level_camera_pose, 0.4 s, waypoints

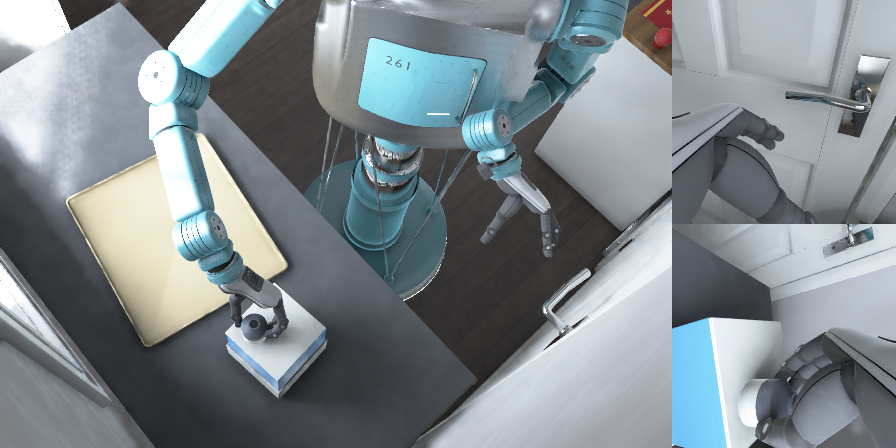R -61 1257 343, -9 89 -45, 98 0 -21, 39, tips 14 18 124, 21 72 125, 4 72 124. L 416 1201 490, -13 72 -68, -98 0 18, 96, tips 15 12 123, 21 -106 124, 4 -106 125. Base. Camera 1460, 6 92 40, 100 -7 0
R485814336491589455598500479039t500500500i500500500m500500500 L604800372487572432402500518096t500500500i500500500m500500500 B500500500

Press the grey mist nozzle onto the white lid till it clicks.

R485813336490589456598500479025t505536489i499478494m501488497
